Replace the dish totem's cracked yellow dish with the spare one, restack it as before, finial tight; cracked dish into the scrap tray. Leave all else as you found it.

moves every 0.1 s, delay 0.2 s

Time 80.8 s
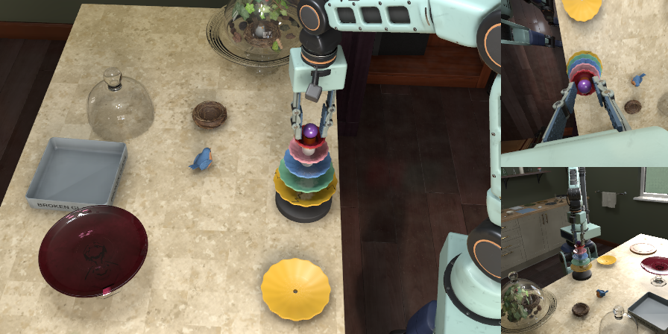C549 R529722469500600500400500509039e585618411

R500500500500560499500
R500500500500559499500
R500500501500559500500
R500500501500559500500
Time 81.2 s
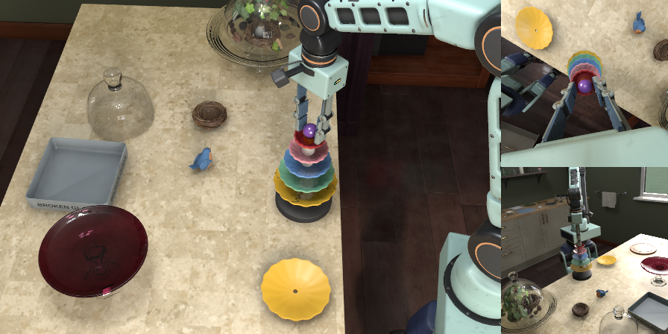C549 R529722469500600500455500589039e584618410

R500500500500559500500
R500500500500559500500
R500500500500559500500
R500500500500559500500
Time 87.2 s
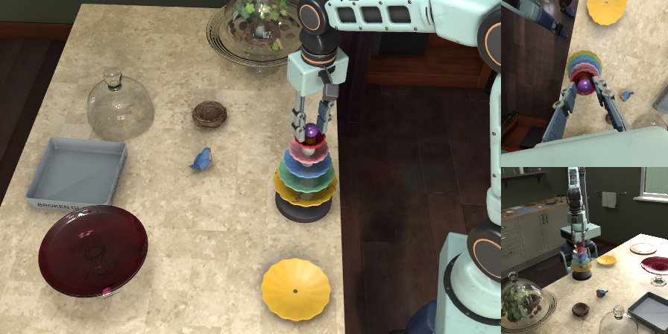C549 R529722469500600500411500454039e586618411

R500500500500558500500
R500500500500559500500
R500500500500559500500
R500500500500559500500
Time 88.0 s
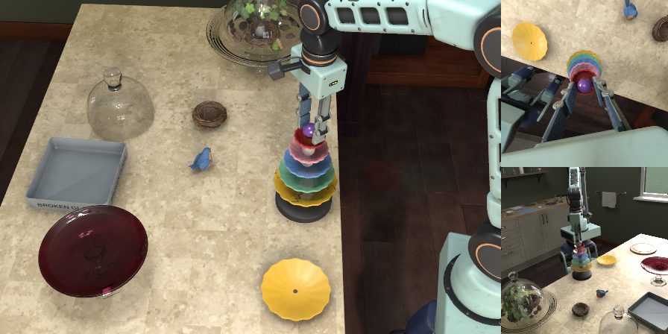C549 R529722469500600500465499594039e584618409

R500500500499558500500
R500500500500559500500
R500500500500559500500
R500500500500560500500
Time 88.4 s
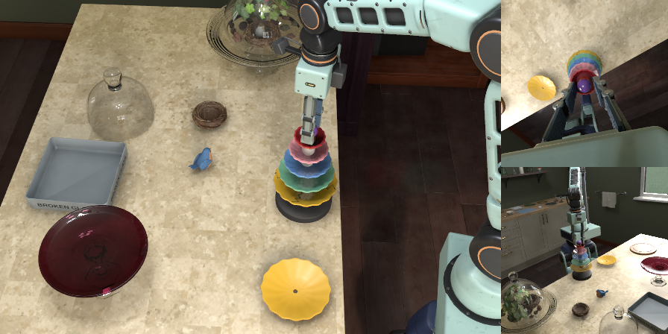C549 R529722469500600500551500586039e583618408

R500500500500559500500
R500500500500558500500
R500500500500559500500
R500500500500559500500
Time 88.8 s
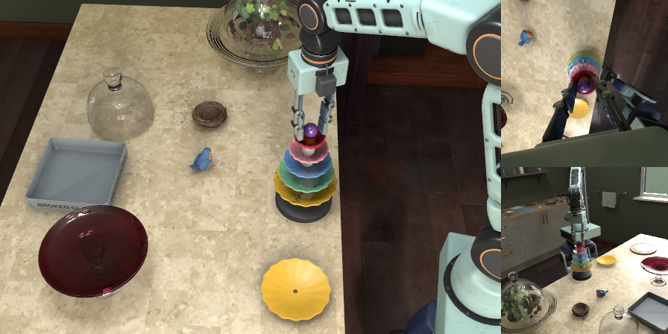C549 R529722469500600500599500513039e581619407

R500500500500559500500
R500500500500559500500
R500500500500559500500
R500500500500560500500
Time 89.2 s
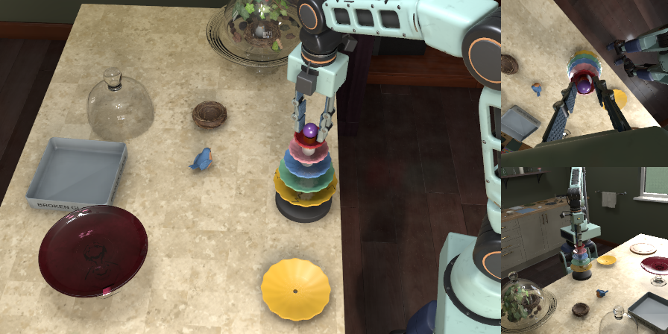C549 R529722469500600500564500423039e580619405

R500500500500559500500e499500499
R500500500500558500500
R500500500500559500500
R499500500500546500483
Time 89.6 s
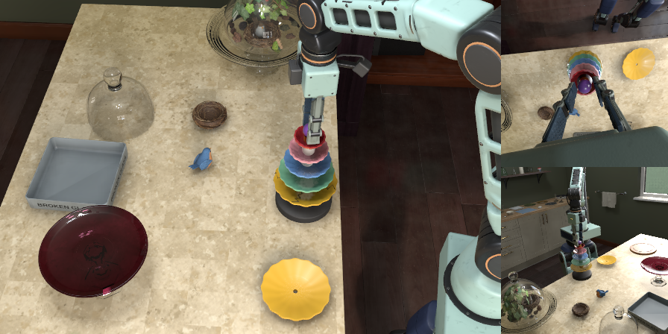C549 R529722469500600500491500400039e578619405

R500500500500522500500
hold
hold
hold
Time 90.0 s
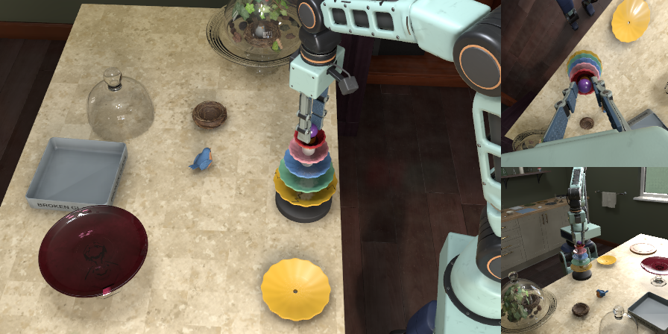C549 R528722469500600500442500419030e577619404

R501500500500500500500
R501500500500487500504
R501500500500463500500
R501500500500446500500
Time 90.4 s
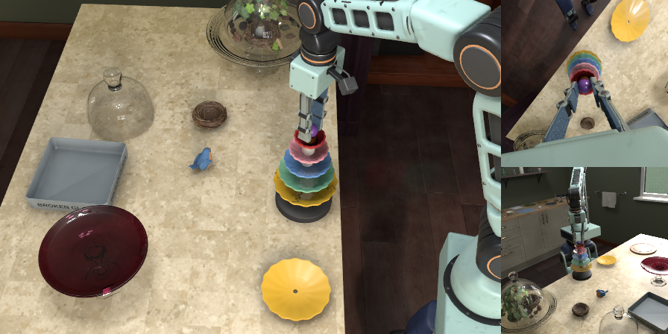C549 R528722469500600500444500417029e578619404

R501500500500441500500
R501500500500441500500
R501500500500441500500
R501500500500441500500
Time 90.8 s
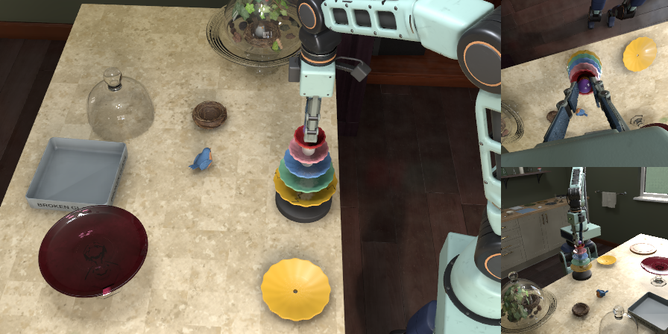C549 R528722469500600500519500402029e579619405

R501500500500440500500
R501500500500440500500
R501500500500441500500
R501500500500441500500
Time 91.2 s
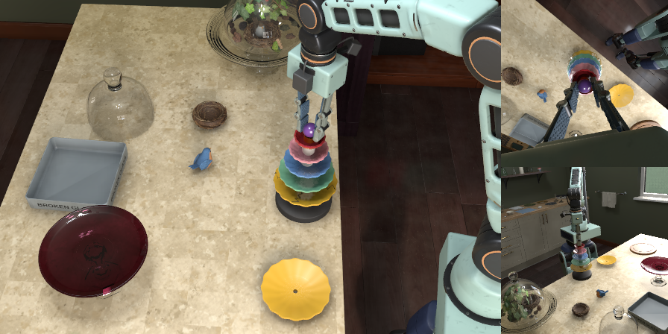C549 R528721469500600500594500465029e581619407

R501500500500441500500
R501500500500441500500
R501500500500441500500
R501500500500442500500
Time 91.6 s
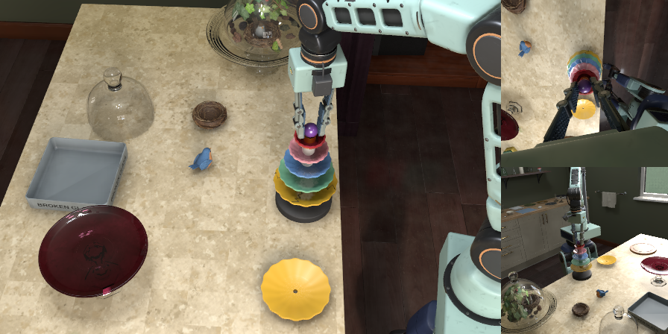C549 R528721469500600500586500551029e582618408

R501500500500441500500
R501500500500440500500
R501500500500441500500
R501500500500442500500
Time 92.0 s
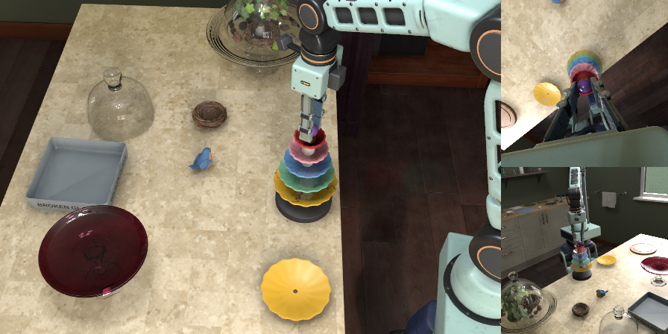C549 R528721469500600500525500597029e584618409

R501500500500442500500
R501500500500441500500
R501500500500440500500
R501500500500441500500
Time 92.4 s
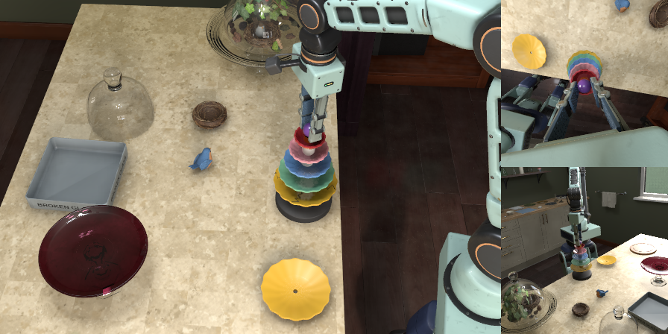C549 R528721469500600500440500580029e585618410

R501500500500442500500
R501500500500442500500
R501500500500441500500
R501500500500454500500
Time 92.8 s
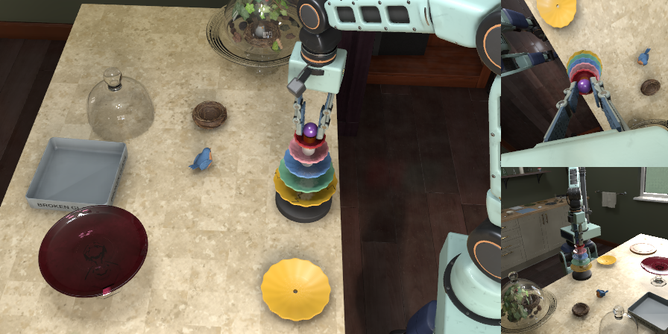C549 R528721469500600500400500504029e586618411

R501500500500478500500
hold
hold
R500500500500500500510
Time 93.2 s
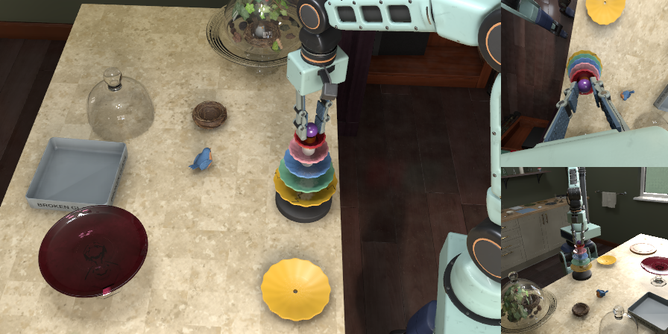C549 R528721469500600500412500452029e586618412

hold
hold
R500500500
R500500500500505500500
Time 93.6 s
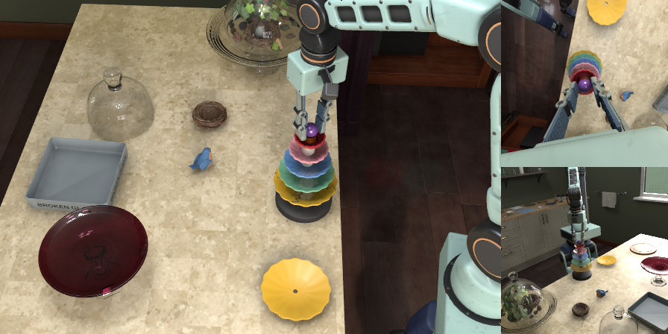C549 R529721469500600500412500452039e586618412

R500500500500525500500
R500500500500547500500
R500500500500557500500
R500500500500558500500
